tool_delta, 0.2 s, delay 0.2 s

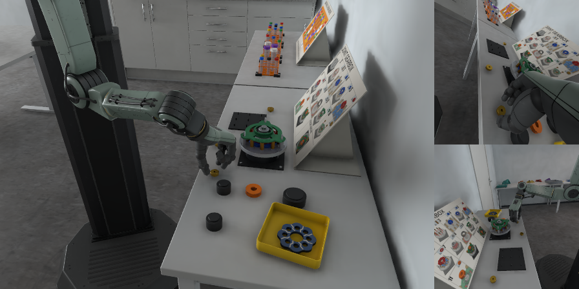R -18 566 764, -1 100 0, 75 0 67, 36, tips 20 29 149, 30 84 150, 8 83 150, -13 48 80. Base. Camera 603, -1 54 84, 100 2 0

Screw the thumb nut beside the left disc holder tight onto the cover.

R500500517500500500500t500499499i500500500m500500500r500500500 B500500500
